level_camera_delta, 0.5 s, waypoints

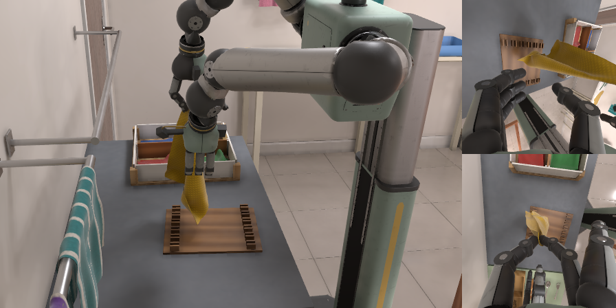R -95 440 1170, -7 98 20, 94 0 33, 0, tips 0 -9 146, 23 89 140, 0 6 148, -23 89 140. L -64 519 1038, -10 83 55, -7 -56 83, 44, tips 0 32 145, 23 -30 146, 0 -30 147, -23 -30 146. Base. Camera 800, 1 44 90, 100 -3 0

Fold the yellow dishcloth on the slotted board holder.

R500498504506496502500t500511495i500501499m500482491r500500500 L507497480494479477501t500501499i500500500m500500500r500500500 B500500500
